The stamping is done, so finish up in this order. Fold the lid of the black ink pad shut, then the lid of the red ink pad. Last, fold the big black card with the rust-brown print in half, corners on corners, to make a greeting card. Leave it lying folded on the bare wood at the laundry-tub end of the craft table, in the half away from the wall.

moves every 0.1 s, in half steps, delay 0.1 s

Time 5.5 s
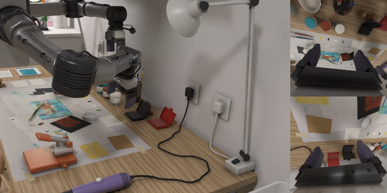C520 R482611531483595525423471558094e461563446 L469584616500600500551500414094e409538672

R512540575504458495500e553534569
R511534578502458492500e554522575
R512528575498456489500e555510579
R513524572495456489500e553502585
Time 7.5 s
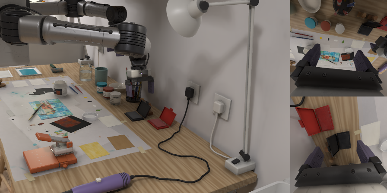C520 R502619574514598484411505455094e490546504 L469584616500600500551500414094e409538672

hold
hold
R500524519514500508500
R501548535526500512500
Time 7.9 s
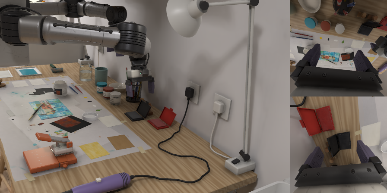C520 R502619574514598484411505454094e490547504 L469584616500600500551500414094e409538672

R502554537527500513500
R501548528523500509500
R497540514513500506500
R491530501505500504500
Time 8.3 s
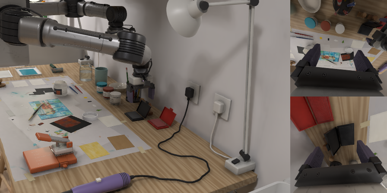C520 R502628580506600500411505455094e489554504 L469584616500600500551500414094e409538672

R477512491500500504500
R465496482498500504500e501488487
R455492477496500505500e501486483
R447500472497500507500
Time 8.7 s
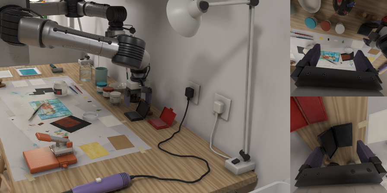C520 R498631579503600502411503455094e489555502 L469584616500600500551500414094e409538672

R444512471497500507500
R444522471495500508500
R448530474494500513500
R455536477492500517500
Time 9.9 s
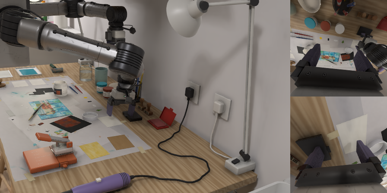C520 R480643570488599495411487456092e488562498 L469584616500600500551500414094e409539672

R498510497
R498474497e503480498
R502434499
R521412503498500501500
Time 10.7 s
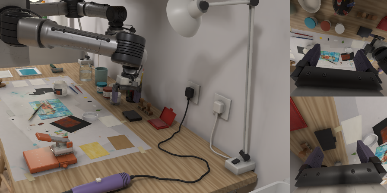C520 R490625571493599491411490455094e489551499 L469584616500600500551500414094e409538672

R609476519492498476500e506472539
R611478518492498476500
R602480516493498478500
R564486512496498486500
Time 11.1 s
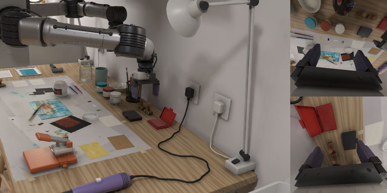C520 R512620575509599486411502454094e490547508 L469584616500600500551500414094e409539672

R525494506
hold
R499502498499500498500
hold
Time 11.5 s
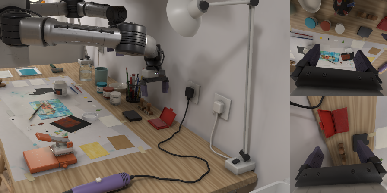C520 R518618576514598484412505454094e490547509 L469584616500600500551500414094e409539672

B500499500
B500490500
B500475500
B500460500
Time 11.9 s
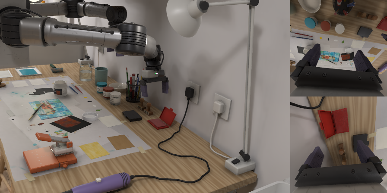C520 R519619575514598484412505454094e493547506 L469584615500600500551500414094e411539668

B500453500
B500455500
B500466500
B500483500
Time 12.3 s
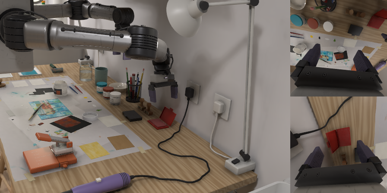C520 R528618559514598484411505454094e500547493 L479584599500600500551500414094e418539655

hold
hold
hold
hold
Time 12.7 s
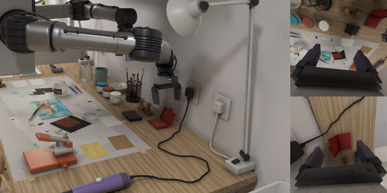C520 R530618557514598484412505454094e502547489 L480584596500600500551500414094e421539651

hold
hold
hold
R499524517513500506500
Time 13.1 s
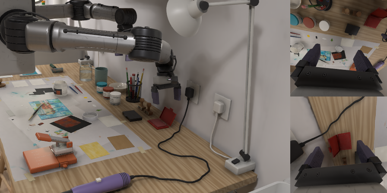C520 R530618557514598484412505454094e502547489 L480584596500600500551500414094e420539652

R498546534525500513500
R496556535527498513500
R497548528521498511500
R496540512511500507500
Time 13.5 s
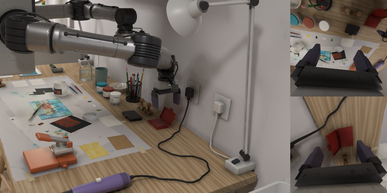C520 R529626562507600497411505454094e502553490 L480584596500600500551500414094e421539652

R491528501
R476510489499500503500
R465496482498500504500
R455494477499500506500e501484471
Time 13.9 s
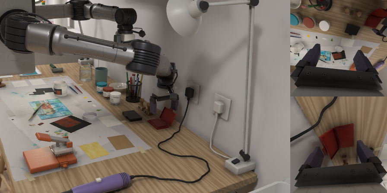C520 R526631562503600501411503454094e501557487 L481584596500600500551500414094e421539652

R449500471497500507500e500488469
R443510470495500508500
R444520471495500508500
R448532474494500513500
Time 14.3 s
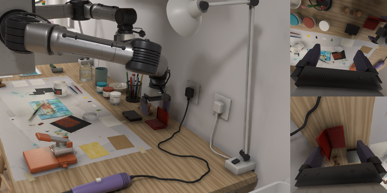C520 R517632557499600500411499454094e501556482 L481584596500600500551500414094e421539652

R455538477492500517500
R470538486492500517500
R484536493494500513500
R494532499495500508500
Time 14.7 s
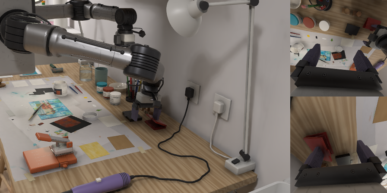C520 R507640552488599494412487455094e500561481 L480584596500600500551500414094e421539652

R499528498
R498520497
hold
hold
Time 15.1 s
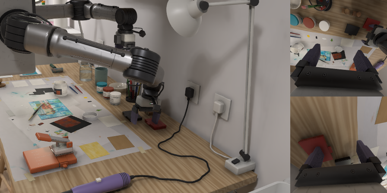C520 R507642552487599493412486455093e500562482 L481584596500600500551500414094e421539652

hold
R489482493 L461526491500494500500
R478450488498494504500e504468483 L424554484500488500500
R466438484503470501500e502458470 L405570480500484500500
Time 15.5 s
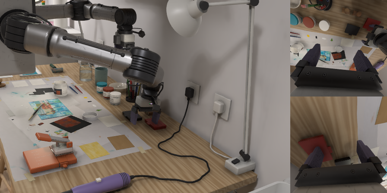C520 R506640551487599493412486454094e500559480 L476587595500600500554500416094e418542655

R456452478507442496500e500466469 L409568479500484500500
R445472476508426495500 L409568479500484500500
R434484473508420495500 L408568478498484501500
R432492474510420494500 L407566476498486501500
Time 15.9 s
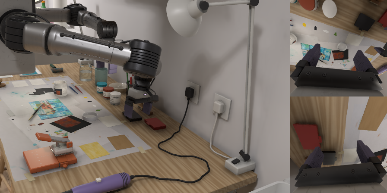C520 R496631547493600494438491422094e500554473 L456602591501600500563500422094e412550660

R435494475510420494500 L409562475501486502500
R435498475508420495500e496492479 L408560470501486502500e491540501
R434500473505420497500 L406558467501486502500
R434504473502420499500 L406554463501486502500
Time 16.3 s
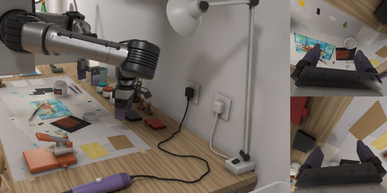C520 R483630542500600498485498401094e499553468 L439613586500600500570500428094e410557661

R432506472497420499500 L406550460502486503500
R432508472496420498500 L407548457502486503500
R431508473497420499500e505498516 L406548455502488503500e511566465
R430510471497418499500 L405548454502488503500e511570458
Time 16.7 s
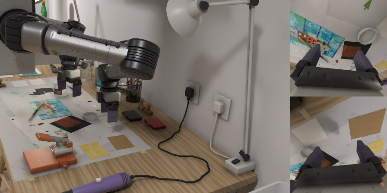C520 R467631535502600498549497413094e499553469 L417625576498600502578502437094e411573655

R436510474497426499500 L414542457502488503500e507570455
R459506483497454499500 L445526473
R484502493497482499500 L479510489
hold
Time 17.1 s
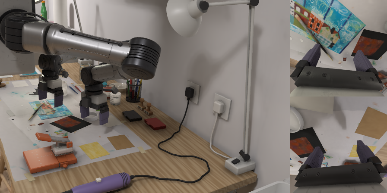C520 R456633531504600498581496442094e500554472 L402633569497600503581504442094e412583649

hold
hold
hold
R499524503 L503524501
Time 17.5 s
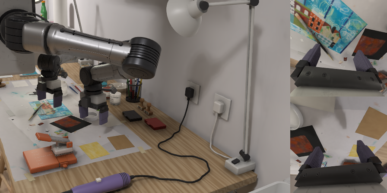C520 R456633531504600497582495442094e500553472 L402633569496600503581505442094e412583649

R499548503 L507548500
R497556502 L504556500
R498548501 L504548500
R501540502 L504540500
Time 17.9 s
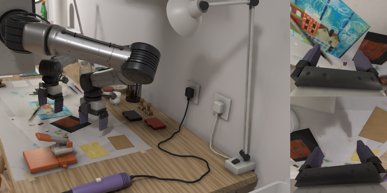C520 R456642531504600497582495442094e499560475 L403642569496600503581505442094e409588649

R499532503 L506532498e496510498
R494518506 L507518496
R488506507 L510506494
R485504510 L514504489
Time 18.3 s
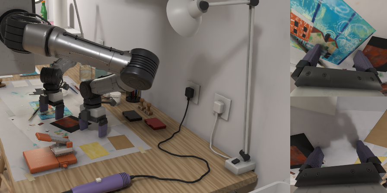C520 R456647532504600497581495442094e499563476 L404647568496600503581504442093e409589648

R482504513500500500500 L518504487
R481504514 L521504484
R478504514 L523504483
R478504514 L524504482
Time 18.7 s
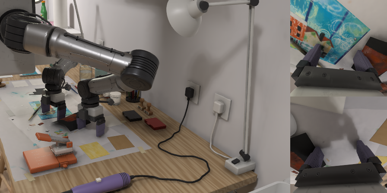C520 R452647535503600498581496442093e499565480 L407647566497600502581504442092e411589646

R478502514 L525504480
R478498514 L523504481
R480494513 L522502482
R483486511 L523504483
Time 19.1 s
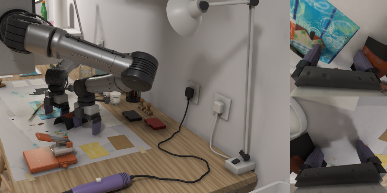C520 R448647538503600498581496442094e499568486 L411647564497600502581504442092e413589643

R488482507 L523504483e514496484
R492486505 L519504486e513496487
R493494504 L516504488
R493498504 L512504490
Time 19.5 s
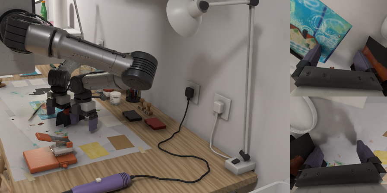C520 R445644540504600497581495442093e499568489 L414647561497600502581504442092e415589641

hold
L507504493
R500500500
hold
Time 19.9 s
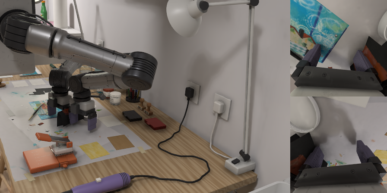C520 R444644540504600497581495442093e499568490 L416647561497600502581504442093e416589640

hold
R516506488 L485500510
R531510478 L469496522
R536498475 L459490533
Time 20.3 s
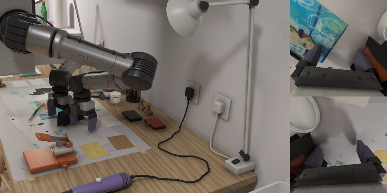C520 R445645539504600497582495442094e499568489 L415647561497600502581504442094e415589641

R531476478501500502500 L460482542500500500500e475484542
R519444488502500503500 L467468556498500497500e466470559
R502422499503500505500 L474458568497500495500e457456574
R479426516503500505500 L486460582497500495500e445446582
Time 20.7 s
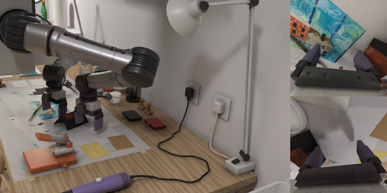C520 R451637535502600499581497442094e500558479 L406642571498600501581502442094e407583654

R462444529 L497468592e434436587
R444470542 L507478597e426434582
R430488551 L515484602e418432576
R424500555 L516488601e414436566
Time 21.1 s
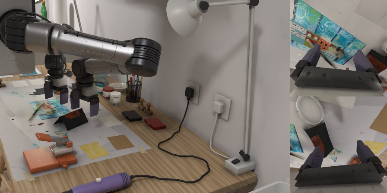C520 R442627541500600500582500442094e501558494 L406635591500600500581500442094e391570672

R426502551 L515488595e417444552
R452502533 L510492557e450466529
R481500512 L506498520
hold
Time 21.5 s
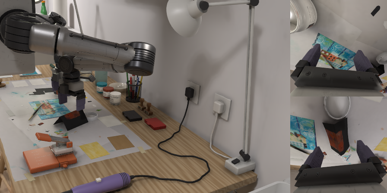C520 R430627551500600500581500442094e498563510 L408633607500600500581500442094e380562679

hold
L498500501
hold
R500500500
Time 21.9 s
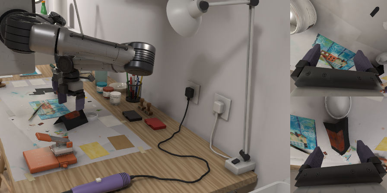C520 R430627550500600500581500442094e498563509 L409634606500600500581500442094e380562679

hold
R500516500498500497480
R499542503493502488500
R498558501491502486500
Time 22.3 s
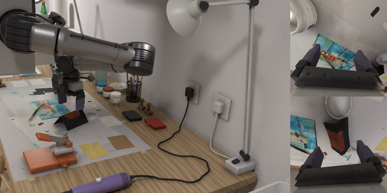C520 R430628550501600499581499442094e498564510 L409634606500600500581500442094e380562679

R500558500
R503542498499500498500
R503520498
hold
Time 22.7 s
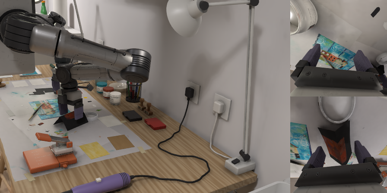C520 R430639550507600495581491441078e495571514 L408634606500600500581500442094e380562679

R498500501500500500500
R500500500500500500460
R500500500500500500460
R500500500500500500460
